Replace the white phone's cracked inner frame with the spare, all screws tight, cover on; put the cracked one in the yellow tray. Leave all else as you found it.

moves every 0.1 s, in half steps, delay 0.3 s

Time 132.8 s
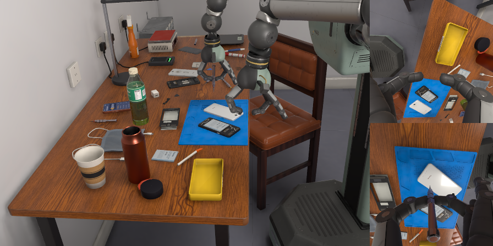C530 R516656602499600501600501507005t500487629i523581644m500510631r477581644e540554662 L540635492483598497403483484026t500523629i523398629m500479631r477398629e612553447

B495501548
B497501533
B498501518
hold
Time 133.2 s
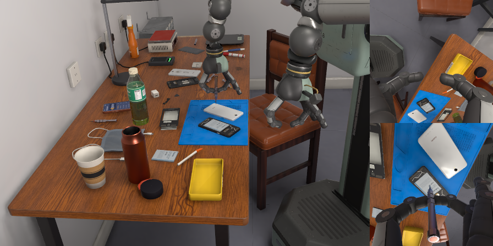C530 R518656575499600501596501527005t500487629i523581644m500510631r477581644e530554642 L564635473484598494408482464026t500523629i523398629m500479631r477398629e640553444

hold
hold
hold
hold
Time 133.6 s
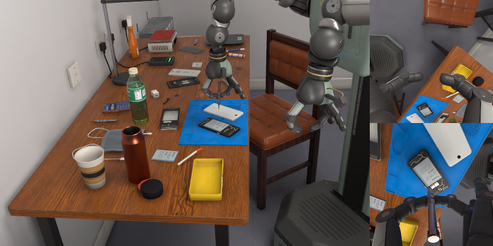C530 R519656571499600501595501530005t500487629i523581644m500510631r477581644e529554638 L568635470484598493409482461026t500523629i523398629m500479631r477398629e645553444

R503534502500482500500
R502566504499466497500
R501552503499474497500
hold
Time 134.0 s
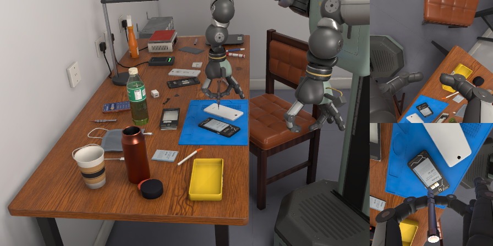C530 R519657571499600500595501531005t500487629i523581644m500510631r477581644e529556638 L568635470484598493409482461026t500523629i523398629m500479631r477398629e645553444

R503498502499498502500
hold
hold
R499500502m500466466
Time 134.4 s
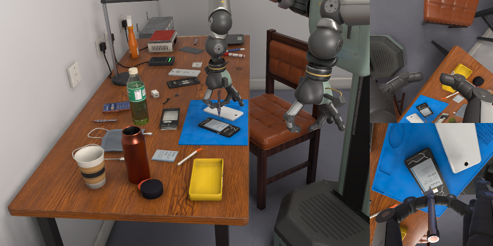C530 R519666571500600500589499545005t500487629i523581644m500510631r477581644e527559637 L568635470484598493409483461026t500523629i523398629m500479631r477398629e645553444

hold
R503500499500524500500
R505500491500564500500
R505500487502594501500e493516489
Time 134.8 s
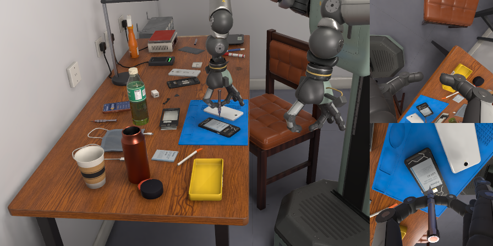C530 R519666571500600500589500546005t500487629i523581644m500510631r477581644e527559637 L568635470484598493409482461026t500523629i523398629m500479631r477398629e645553444

R505502487502602501500e494514487
R504502486500604500500e494518487
R504502489500606500500e492522493
R504500489500604500500e493522491
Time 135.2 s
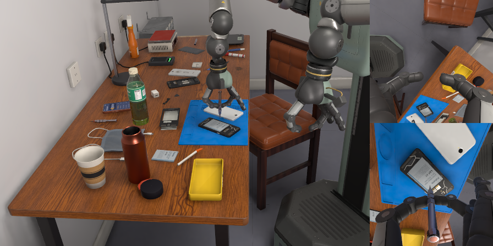C530 R519666569500600501600500496005t500487629i523581644m500510631r477581644e526562635 L568635470484598493409483461026t500523629i523398629m500479631r477398629e645553444

R504502489500604500500e494522487
R503502488502606501500e493522489
R503502490502604501500e495512488
R503502490499602502500e501498487
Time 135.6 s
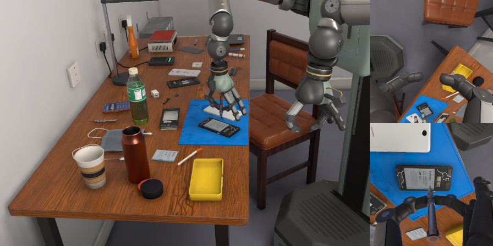C530 R520667566501600500568500427005t500487629i523581644m500510631r477581644e524567634 L568635470484598493409482461026t500523629i523398629m500479631r477398629e645553444

R503500490499604502500e500502488
R504500489500606500500e497512489
R503502490500604500500e500500484
R505504491500604500500e500500484
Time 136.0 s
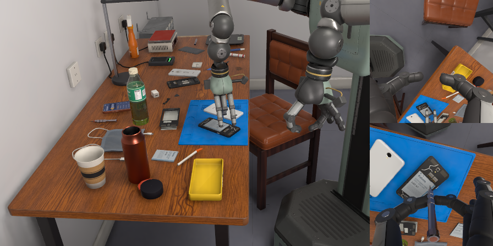C530 R520667563500600500496500400005t500487629i523581644m500510631r477581644e524568631 L568635470484598493409483461026t500523629i523398629m500479631r477398629e645553444

R505500491499604502500e497512493
R504500493500582500500
R503500499500538500500
hold
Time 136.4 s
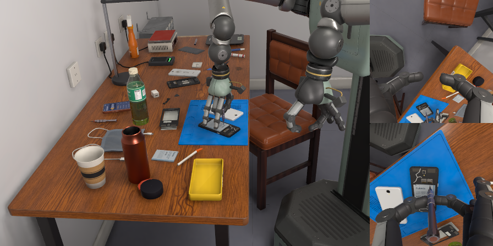C530 R521668561500600500420500440005t500487629i523581644m500510631r477581644e524569629 L568635470484598493409482461026t500523629i523398629m500479631r477398629e645553444

hold
R502498501500500500500
hold
hold
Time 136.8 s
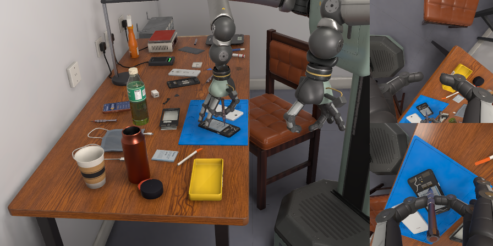C530 R521668560500600500411500454005t500487629i523581644m500510631r477581644e523571629 L568635470484598493409483461026t500523629i523398629m500479631r477398629e645553444

hold
R501498503
R500498504
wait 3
R508512479
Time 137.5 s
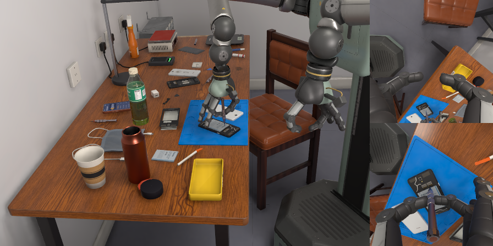C530 R521668560500600500411500455005t500487629i523581644m500510631r477581644e523571629 L568635470484598493409482461026t500523629i523398629m500479631r477398629e645553444

R515524460
R511518469500502500500
R503504490
hold
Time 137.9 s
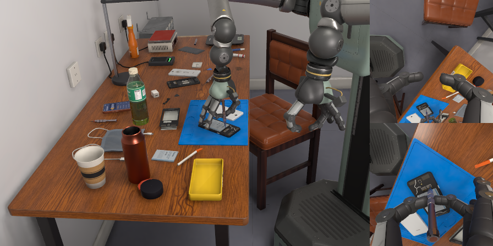C530 R522671556500600500411500454005t500487629i523581644m500510631r477581644e523573624 L568635470484598493409482461026t500523629i523398629m500479631r477398629e645553444

hold
Rm500466465
R502500501
R502506501
